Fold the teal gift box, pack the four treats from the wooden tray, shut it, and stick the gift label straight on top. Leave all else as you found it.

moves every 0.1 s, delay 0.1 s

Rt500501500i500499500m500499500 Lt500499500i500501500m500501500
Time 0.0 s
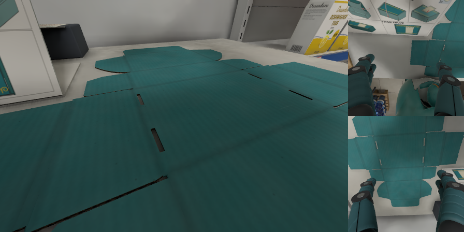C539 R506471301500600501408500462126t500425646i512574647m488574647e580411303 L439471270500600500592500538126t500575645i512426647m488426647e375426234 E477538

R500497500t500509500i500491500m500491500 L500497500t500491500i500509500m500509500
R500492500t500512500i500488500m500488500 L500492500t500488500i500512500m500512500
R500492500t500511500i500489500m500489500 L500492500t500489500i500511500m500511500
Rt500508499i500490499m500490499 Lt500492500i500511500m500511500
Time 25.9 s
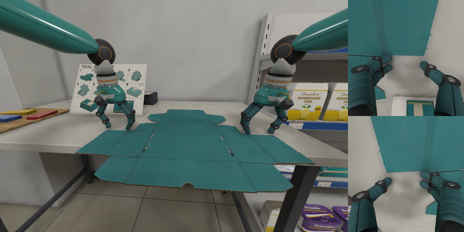C518 R570541350500599516400499508060t500460645i512539647m488538647e603461277 L448541359502599516400501507059t500539645i512462646m488462647e401460295 E505518

R496491503498499505500 L504489504498501495500
R491479508497499511500 L510477508496501489500
R485477510497498517500i500499499 L516477508495501483500i500501500
R481486507497498522500 L519487504493502478500i500501499
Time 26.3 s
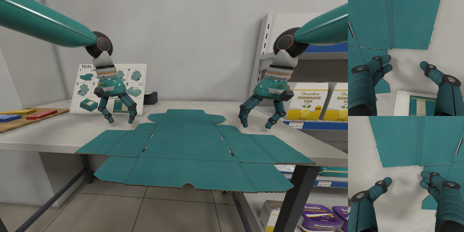C518 R565535353484598512402483506061t500460645i512539648m488538647e603462277 L452533361517598510402517508060t500539645i512461647m488462647e401461295 E505518

R481493505497498524500 L520494502493502476500
R481493506497498525500 L520493503493502476500
R480493506496498525500 L521493502493502476500
R481494505496498523500 L520495502493502477500
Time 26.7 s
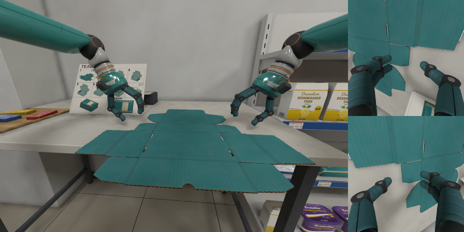C518 R556531355449586506414449506060t500460645i512538647m488538647e602471278 L462529362551586499414551507059t500539645i512462646m488462647e401469295 E505518

R489497503498499515500 L511498501496501486500e505511502
L504500500
hold
R500500499
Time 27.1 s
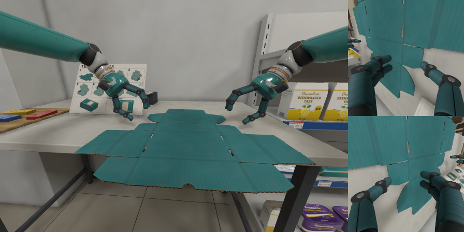C518 R552530355438578504422438506060t500460645i512538647m488538647e600474279 L466528362561579495421562506060t500539645i512462646m488462647e403472296 E505518

hold
R500503501 L500502500
R500512502 L502511501
R499520503e491507505 L503520502500499500500
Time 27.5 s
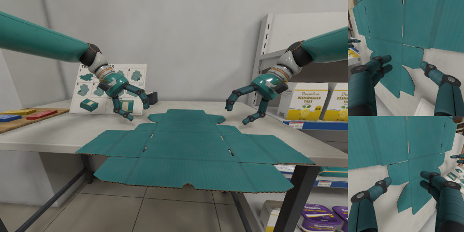C518 R552532356438579504422438506060t500460645i512538647m488538647e599475280 L466530362561579495421561506060t500539645i512462646m488462647e403473296 E505518

R499518503e492506505 L503519501
R499509502 L501510501
R499505500 L500504500
hold
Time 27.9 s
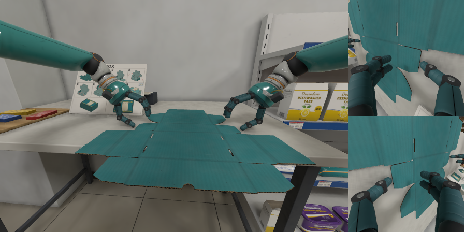C518 R552537356438578504422438506060t500461645i512538647m488538647e597477281 L467536363561579496421562505059t500539645i512462646m488462647e405476296 E505518

hold
R500502500500499500500 L500501500
hold
hold
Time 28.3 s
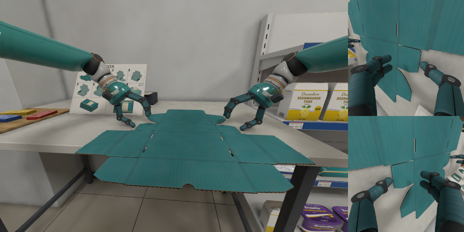C518 R552537356438579504421438505059t500462645i512538647m488538647e597477281 L467536363561579496421561505059t500539645i512462646m488462647e405476296 E505518

Rt500498501 L500502500
L500504500
hold
L501503500t500502501
Rt500497500 Lt500503501
hold
R499502500 Lt500504501
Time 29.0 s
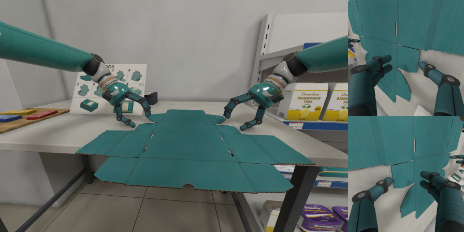C518 R552537356438579504421438505059t500462645i512538647m488538647e597477281 L466536363561579496421561505057t500537645i512462646m488462647e405476296 E505518

R496501500 L505502500t500505501
R493501501t500497501 L508502500
R491502501t500497501 L510502500t500505501
R491502501 L510502500
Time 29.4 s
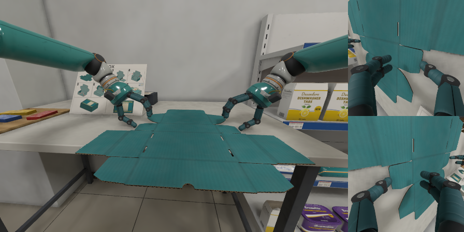C518 R550537357438579504421438505059t500461646i512538647m488538647e596477281 L469536363561579496421561505059t500538646i512462646m488462647e406476297 E505518

R492501501499500500500 L509502500t500505500
R492501501499500499500 L509502500500500501500
R493501500500500498500 L508502500500501502500
R494501500500500497500t500501500 L507501500500501502500t500500501
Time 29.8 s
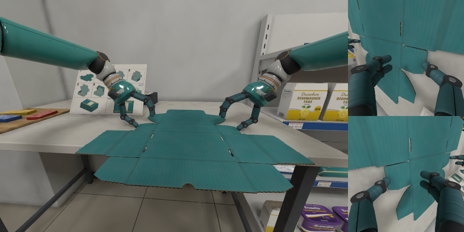C518 R548536357441581504420441506063t500458646i512538647m488538647e596476282 L471535363559581496419559505064t500543645i512462646m488462647e407475298 E505518

R495500501499500497500t500502500 L505501500500500503500t500498500
R495498500500500497500 L505500500500500503500t500497500
R495497500500500496500t500504500 L505498499500500503500t500496500
R494496500500499495500t500505499 L506496499500500505500t500495500
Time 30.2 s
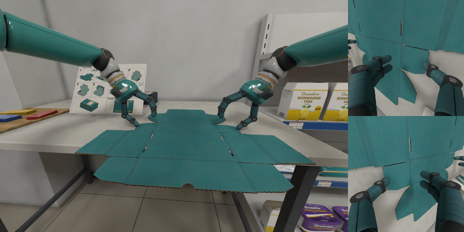C518 R547535357447585504416447506065t500456646i512538647m488538647e595474282 L472535363554584496416554505065t500544646i512462646m488462647e409473298 E505518

R493494500499499494500t500506499 L506495500500500506500t500493500
R492494500499500493500t500508499 L508494500500501507500t500492500
R490494501499500491500 L509493499501500509500t500491500
R489494501499500490500t500510500 L511493499501500511500t500490500
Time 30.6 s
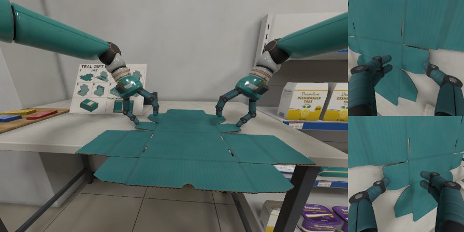C518 R545533357458591502410458507065t500456645i512538647m488538647e592470284 L473533363542590497410543505065t500544646i512462646m488462647e412469300 E505518

R487493500500500489500 L513493499501501511500t500489499e520484506
R486493500499499488500t500511499 L514493499501500512500t500488499e523483507
R484494500499499487500t500512499 L516493499501500513500t500487499
R482496501499500487500t500513499 L517496499500500513500t500487499
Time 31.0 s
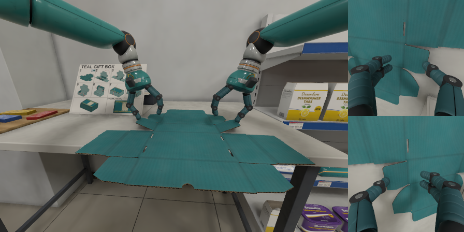C518 R542530357477597501403477507064t500456645i512538647m488538647e585464288 L477530363523597498403523506064t500544646i512462646m488462647e422462302 E505518

R480497501499500487500t500514499e469488510 L520497498500500514500t500486499
R482498500499500487500t500515499 L519496498501500513500t500485499
R492489500t500516499 L507488499
R507484499499499503500t500516499 L492484500500500497500t500485498
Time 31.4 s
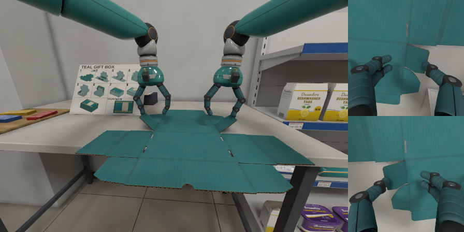C518 R538527357495600500400495507058t500462645i512538647m488538647e574459290 L481526362505600499400505506057t500536646i512462646m488462647e433458303 E505518

R521492498500500513500t500508499 L479493502499500487500t500494499
R528507498502500522500t500494501 L472508501498500478500t500506500
R527517498502500526500t500491501 L473519501498500474500t500509501
R523518499502500526500t500491501 L478519502499500474500t500508501
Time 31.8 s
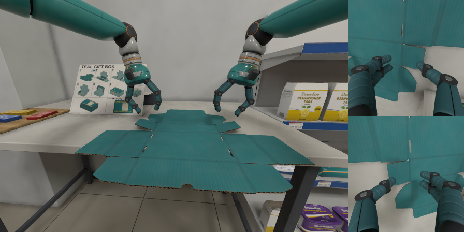C518 R547528356467594501406467506055t500466645i512538647m488538647e591465285 L471528363533594497406533506055t500535645i512462646m488462647e414464300 E505518

R519519500502500525500e523530487 L482520501499500474500e470529489
R516519500502500524500e514530491 L485519501499500476500
R508512500501501515500e506520495 L491512501499500485500t500501500
R503505500 L497505500
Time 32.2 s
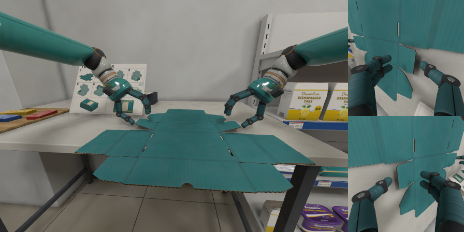C518 R553535356439579503421439506060t500461646i512538647m488538647e598476281 L466534363561579496421561505059t500539645i512462646m488462647e404475296 E505518

hold
R500502499500500500500
hold
R498500500 L502500500
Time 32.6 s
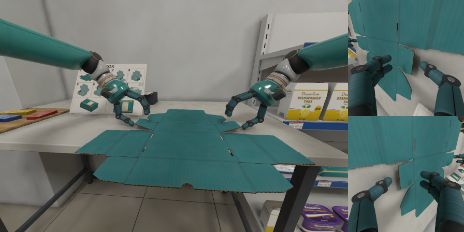C518 R553535356438578504422438506060t500461646i512538647m488538647e598476280 L466534363562579496422562505059t500539645i512462646m488462647e405475296 E505518

R488500499500500502500 L510500500500501497500
R478499498500501505500 L518500499500501495500
R476494498500501505500 L520495499499501496500
R479486500501501503500 L519486500500501497500
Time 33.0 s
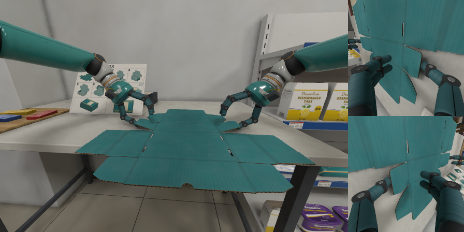C518 R546534356434575504425434507060t500461646i512538647m488538647e598477280 L472533363565575494425566506060t500539645i512462646m488462647e407476297 E505518

R479480501501500502500 L521481499
R478481501 L522481498
R474486502e491490506 L526485498
R470492502t500502500 L529491498
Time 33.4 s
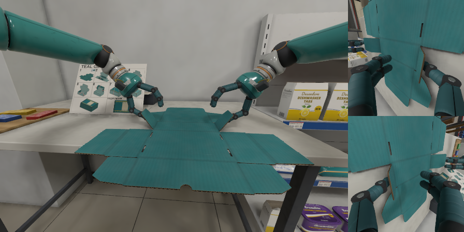C518 R536526356433574505426433506061t500459646i512538647m488538647e596473282 L482526362566575494426567506061t500540645i512462646m488462647e410473299 E505518

R469500502t500502499 L530500498t500498500
R472508502 L529507498e516502505
R476513502t500503499 L525513498e515505504
R482516502 L518517499e512508502
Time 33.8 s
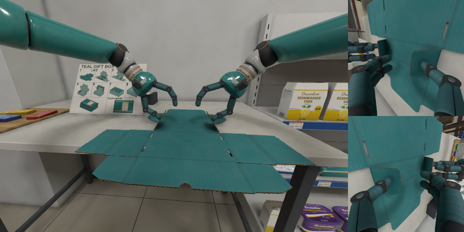C518 R523528357433574505426433506060t500461645i512538647m488538647e590475285 L494528361566575494426567506061t500540645i512462646m488462647e417474301 E505518

R488516501t500502500 L511516499t500498500
R493513500 L507513499t500498500
R497507501t500500501 L503507500
R499500501 L501501500
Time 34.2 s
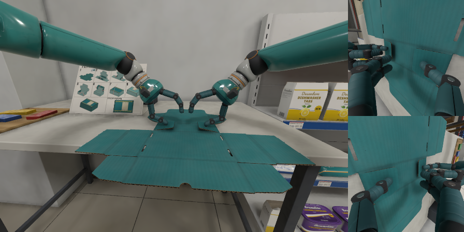C518 R520533358433574505426433506058t500463645i512538647m488538647e587478286 L498533361566575494426567506058t500537645i512462646m488462647e420477301 E505518

R503490500t500499501 L497490500
R508480499 L493480501t500501500
R514474499t500498500 L486474501
R518472498e512482496 L482472501t500502500
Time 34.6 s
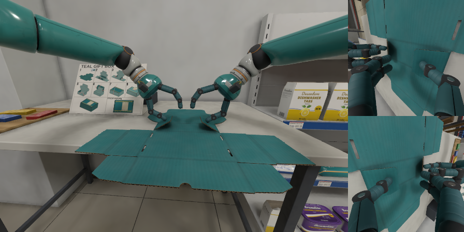C518 R523526357433574505426433506059t500462646i512538647m488538647e590474285 L494526361566575494426566506058t500538645i512462646m488462647e417473301 E505518

R517470498 L483469501
R512470499 L487470501
R507482500 L493483500
L498494501
